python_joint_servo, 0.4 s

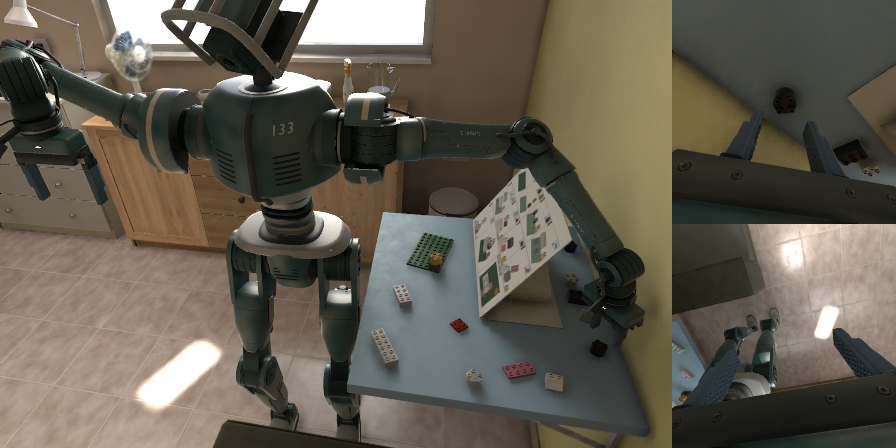R joints -4 116 34 126 -52 96 -133, 292 -297 447, 0 0 -100, 0 -100 0, 110. L joints 101 107 -138 68 -93 54 -92, 122 747 63, -12 18 -98, -85 -52 1, 48. Torso joints 490. Base. Camera 890 327 862, -79 -18 -58, -19 98 -4
right.servo_j([-0.061, 2.033, 0.585, 2.192, -0.899, 1.671, -2.329])
right.gripper.move(0.110)
left.servo_j([1.769, 1.871, -2.401, 1.179, -1.620, 0.943, -1.605])
left.gripper.move(0.048)
torso.move(0.490)
base.move(0.000, 0.000, 0.000)

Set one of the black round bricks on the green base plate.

right.servo_j([-0.061, 2.032, 0.584, 2.194, -0.900, 1.670, -2.328])
left.servo_j([1.623, 1.723, -2.464, 1.125, -1.488, 0.880, -1.301])
